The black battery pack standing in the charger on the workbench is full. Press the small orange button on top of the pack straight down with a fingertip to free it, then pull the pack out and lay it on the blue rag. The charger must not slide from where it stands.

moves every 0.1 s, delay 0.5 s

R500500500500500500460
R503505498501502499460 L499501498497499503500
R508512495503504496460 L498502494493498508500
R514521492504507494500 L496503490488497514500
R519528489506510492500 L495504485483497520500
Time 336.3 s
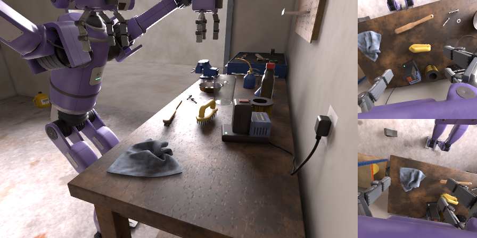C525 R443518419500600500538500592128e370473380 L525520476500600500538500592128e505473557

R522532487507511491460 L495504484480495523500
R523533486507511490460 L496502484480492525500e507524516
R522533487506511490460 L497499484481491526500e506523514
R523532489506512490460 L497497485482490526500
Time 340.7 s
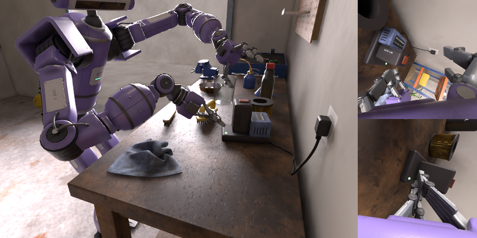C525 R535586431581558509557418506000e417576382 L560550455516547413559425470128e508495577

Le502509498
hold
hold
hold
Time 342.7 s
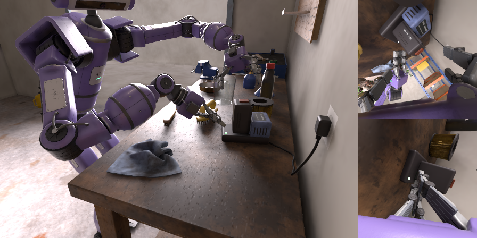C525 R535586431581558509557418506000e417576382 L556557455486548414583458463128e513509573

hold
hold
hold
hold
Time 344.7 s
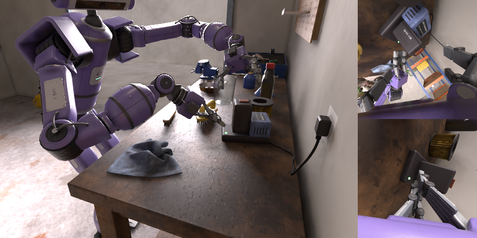C525 R535586431581558509557418506000e417576382 L556557455486548414583458463128e513509573

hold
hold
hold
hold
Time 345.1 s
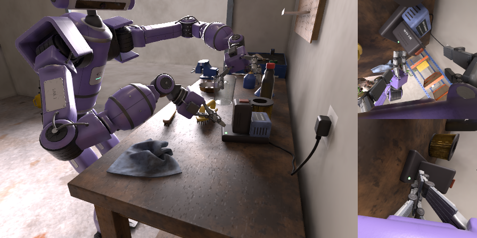C525 R535586431581558509557418506000e417576382 L556557455486548414583458463128e513509573

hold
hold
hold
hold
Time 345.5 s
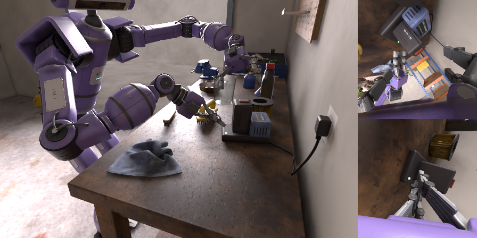C525 R535586431581558509557418506000e417576382 L556557455486548414583458463128e513509573

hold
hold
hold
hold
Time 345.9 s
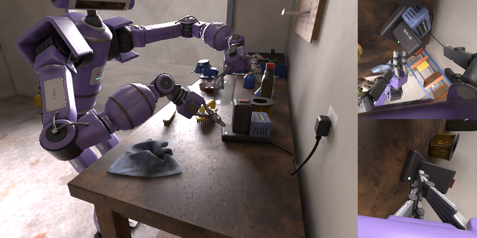C525 R535586431581558509557418506000e417576382 L556557455486548414583458463128e513509573

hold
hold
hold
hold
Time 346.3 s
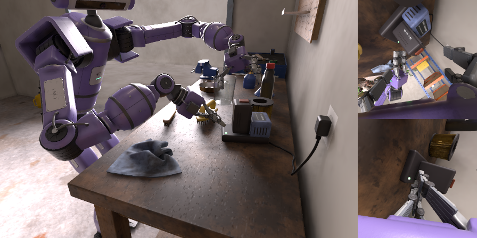C525 R535586431581558509557418506000e417576382 L556557455486548414583458463128e513509573

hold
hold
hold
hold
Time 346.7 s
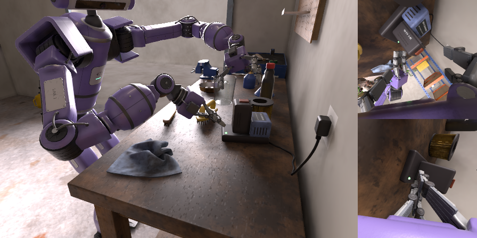C525 R535586431581558509557418506000e417576382 L556557455486548414583458463128e513509573

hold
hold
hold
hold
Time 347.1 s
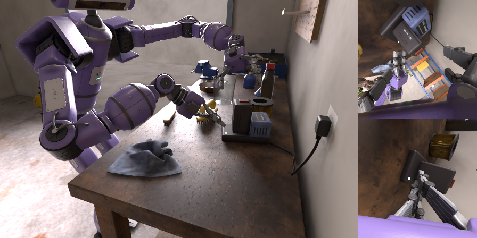C525 R535586431581558509557418506000e417576382 L556557455486548414583458463128e513509573

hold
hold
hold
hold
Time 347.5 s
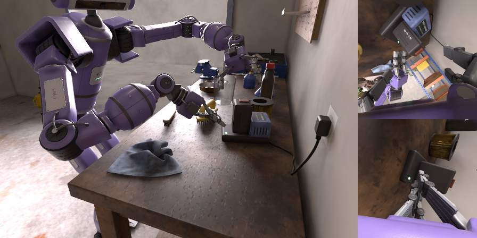C525 R535586431581558509557418506000e417576382 L556557455486548414583458463128e513509573

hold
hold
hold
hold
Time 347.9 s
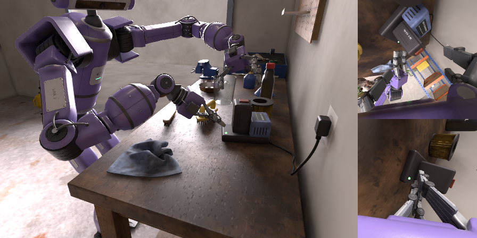C525 R535586431581558509557418506000e417576382 L556557455486548414583458463128e513509573

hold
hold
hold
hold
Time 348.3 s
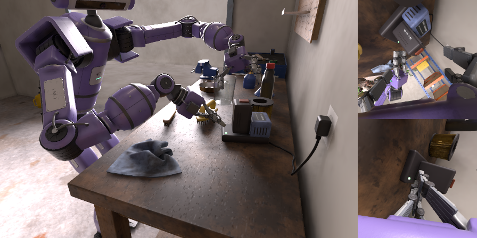C525 R535586431581558509557418506000e417576382 L556557455486548414583458463128e513509573

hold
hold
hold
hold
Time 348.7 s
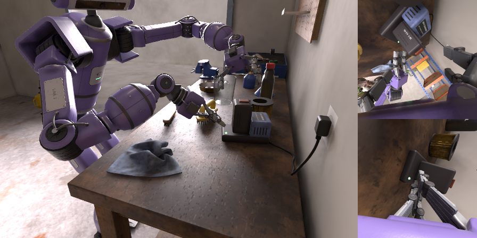C525 R535586431581558509557418506000e417576382 L556557455486548414583458463128e513509573

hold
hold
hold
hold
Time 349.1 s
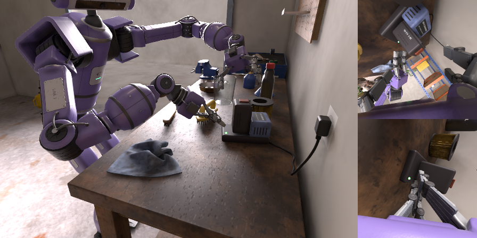C525 R535586431581558509557418506000e417576382 L556557455486548414583458463128e513509573

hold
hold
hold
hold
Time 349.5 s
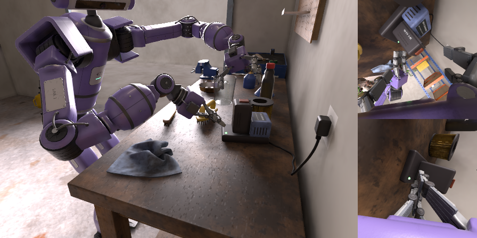C525 R535586431581558509557418506000e417576382 L556557455486548414583458463128e513509573

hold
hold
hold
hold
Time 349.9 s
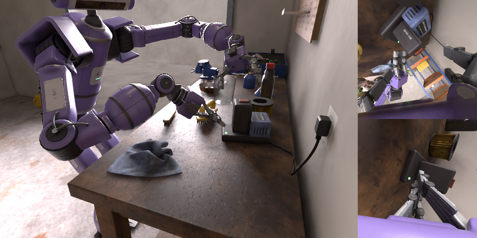C525 R535586431581558509557418506000e417576382 L556557455486548414583458463128e513509573

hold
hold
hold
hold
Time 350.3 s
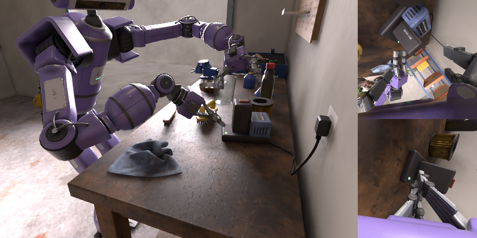C525 R535586431581558509557418506000e417576382 L556557455486548414583458463128e513509573

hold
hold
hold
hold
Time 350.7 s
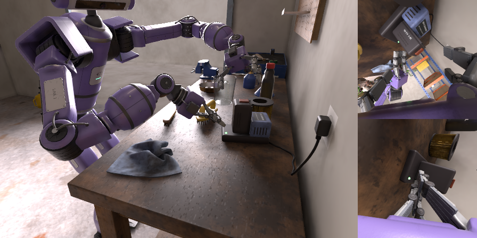C525 R535586431581558509557418506000e417576382 L556557455486548414583458463128e513509573

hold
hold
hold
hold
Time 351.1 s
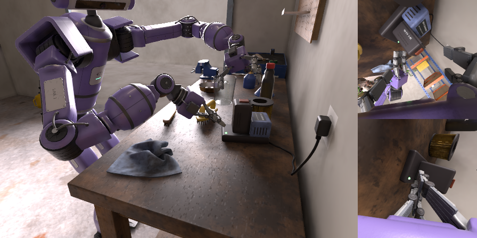C525 R535586431581558509557418506000e417576382 L556557455486548414583458463128e513509573

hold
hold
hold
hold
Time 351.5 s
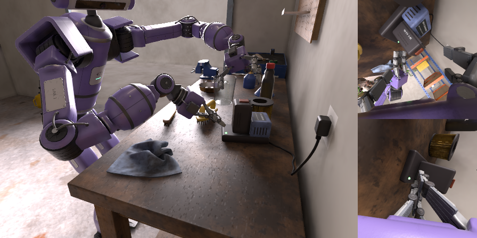C525 R535586431581558509557418506000e417576382 L556557455486548414583458463128e513509573

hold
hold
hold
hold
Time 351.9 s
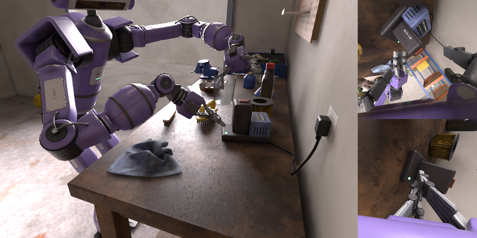C525 R535586431581558509557418506000e417576382 L556557455486548414583458463128e513509573

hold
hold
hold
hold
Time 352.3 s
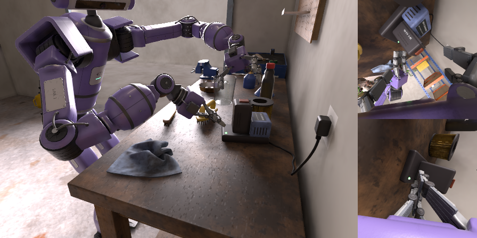C525 R535586431581558509557418506000e417576382 L556557455486548414583458463128e513509573

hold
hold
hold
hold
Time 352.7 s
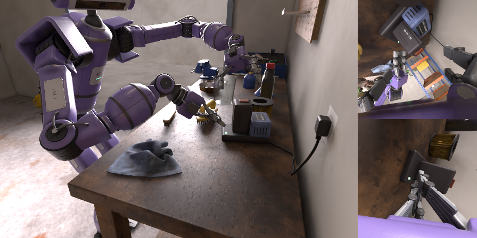C525 R535586431581558509557418506000e417576382 L556557455486548414583458463128e513509573

R508506500 L501506494500500500461
R515512500 L501513487e505513490
R516515500 L501520481e508523485
R514514500 L501522478e507527484
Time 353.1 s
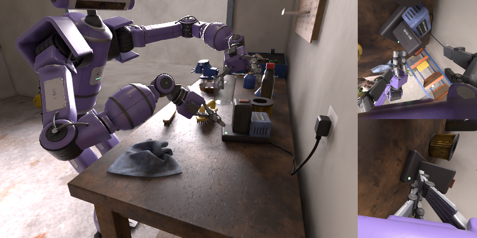C525 R535586431581558509557418506000e417576382 L556557455486548414583458463128e513509573

R508513500 L499520481500500500500e505524486
R503511500500500499500 L498516485500500500474e504520488
R500512500 L498515488e502519492
R500510500 L498513490e501517494
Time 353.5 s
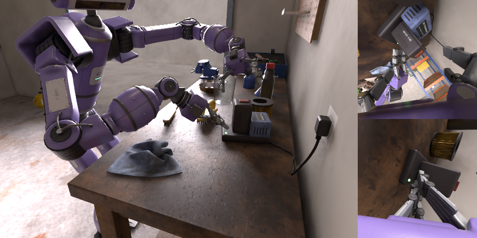C525 R540590431581558509557418506000e420577384 L557562450486548414583458463115e515515569

R500506500 L499507495
L500502499
hold
hold
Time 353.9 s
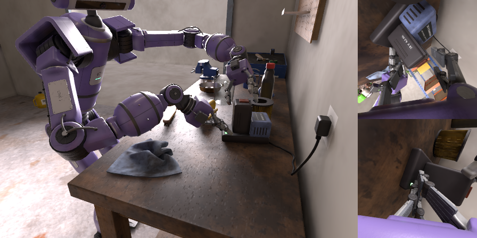C525 R542596431581557509557418506000e420580386 L556570443485549414583458462070e517525563

hold
R499510500 L501504500
R498514499 L500509500e499510501
R498515499 L500514500e499517500
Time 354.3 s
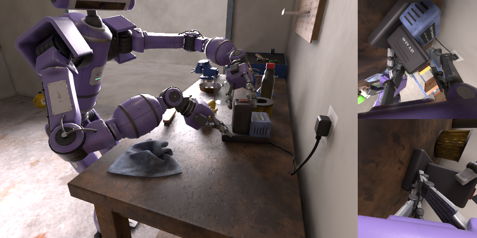C525 R542596431582557509556418506000e419580386 L556571441486548414583458463070e517527563

L501517499e498518500
L501515500
L501512500502500501460
R500515500 L501511500503500501460
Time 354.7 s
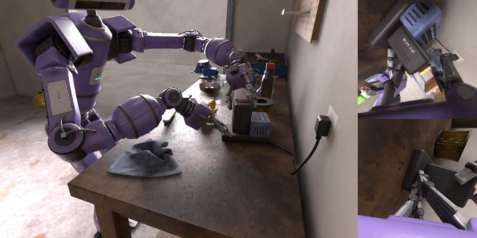C525 R542596431583555510555417506000e418581386 L556573441486549414583458463070e517529563

L501511500503500501460
hold
hold
L500512500504501502460
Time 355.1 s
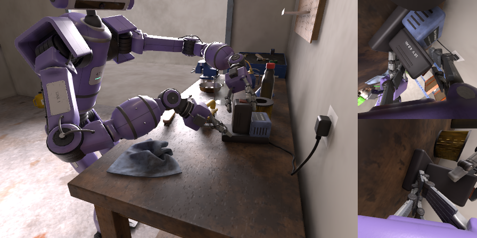C525 R541596431583555509554416506000e418581386 L556575441486546412582456464072e516534563

L500511500504501501490
L500506500504501501490
L500500500504501501490
L500493500
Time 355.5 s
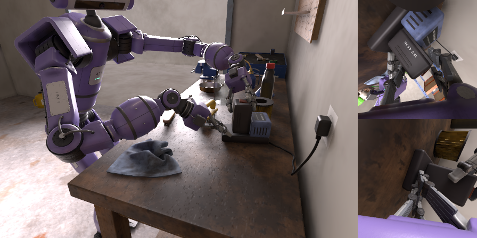C525 R541596431583554509554416506000e418581386 L556574441487546412583456465066e516534563

L500487500
L500486500
hold
R500515499
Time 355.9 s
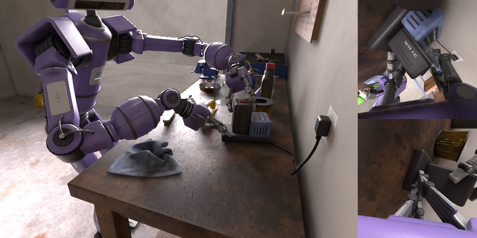C525 R541596431583555509554416506000e418581386 L556574441486546412583458464066e516534563

L502498501499500500500
L502498501
hold
hold
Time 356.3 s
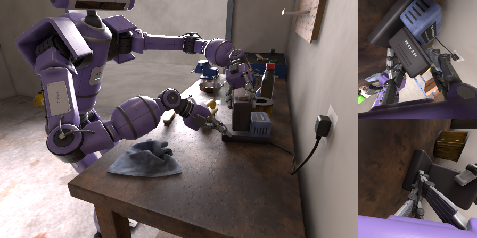C525 R541596431583555510554416506000e418581386 L556571441485549414583459462065e517530563

hold
hold
L503500500
hold
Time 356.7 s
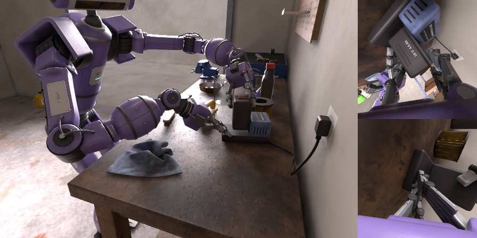C525 R541596431583555510554416506000e418581386 L556570441485549414583458462065e517530563

L503500500
hold
hold
L502495500
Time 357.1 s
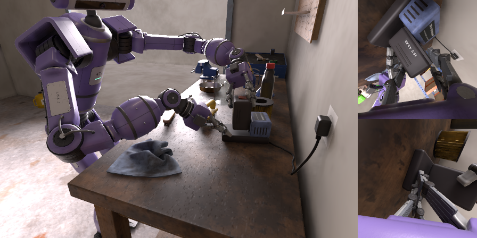C525 R541596431583555510554416506000e418581386 L556570441485549414583458462065e517530563

L501490500
L501482499
L500478499e500486503
L500476499e501485501
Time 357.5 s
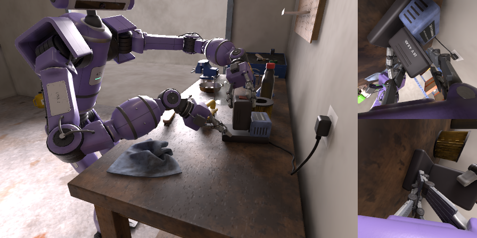C525 R541596431583555510554416506000e418581386 L556570441485549414583459462065e517530563

R500513499 L501480499e500489501
R500504499 L502483499499500500500e500492501
R500495499 L501486500e500493501
R500493499 L500492500
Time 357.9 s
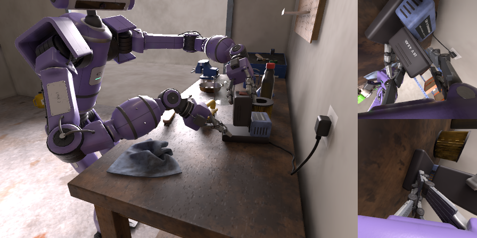C525 R541596431583555510554416506000e418581386 L556563441486549414583458462065e517526563

L499495500
hold
hold
hold
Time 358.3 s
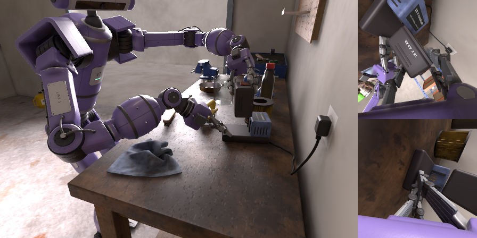C525 R541596431582557509557418506000e419580385 L556556441485549414583458462064e517522564

R499500500
L498499500
L497499500
R499500500 L498499501
